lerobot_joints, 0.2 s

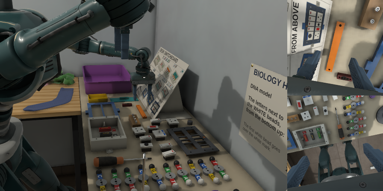R joints 120 25 -86 106 -59 98 -96, 349 -50 389, 0 0 -100, 0 -100 0, 110. L joints 66 50 -72 81 -105 86 -61, 518 325 83, 0 0 -100, -100 0 0, 59. Torso joints 404. Base. Camera 203 -884 562, 24 90 -35, 97 -25 4
{"right_j1.pos": 120.3, "right_j2.pos": 25.2, "right_j3.pos": -86.4, "right_j4.pos": 105.8, "right_j5.pos": -58.9, "right_j6.pos": 97.7, "right_j7.pos": -96.3, "right_grip.pos": 100, "left_j1.pos": 65.6, "left_j2.pos": 49.9, "left_j3.pos": -72.4, "left_j4.pos": 81.0, "left_j5.pos": -105.0, "left_j6.pos": 86.0, "left_j7.pos": -61.1, "left_grip.pos": 53, "t1.pos": 404.3, "forward.pos": 0.0, "left.pos": 0.0, "turn_left.pos": 0.0}

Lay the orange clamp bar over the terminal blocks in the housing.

{"right_j1.pos": 120.3, "right_j2.pos": 25.2, "right_j3.pos": -86.4, "right_j4.pos": 105.8, "right_j5.pos": -58.9, "right_j6.pos": 97.7, "right_j7.pos": -96.3, "right_grip.pos": 100, "left_j1.pos": 64.0, "left_j2.pos": 49.5, "left_j3.pos": -72.8, "left_j4.pos": 80.1, "left_j5.pos": -105.7, "left_j6.pos": 83.6, "left_j7.pos": -61.5, "left_grip.pos": 53, "t1.pos": 404.4, "forward.pos": 0.0, "left.pos": 0.0, "turn_left.pos": 0.0}
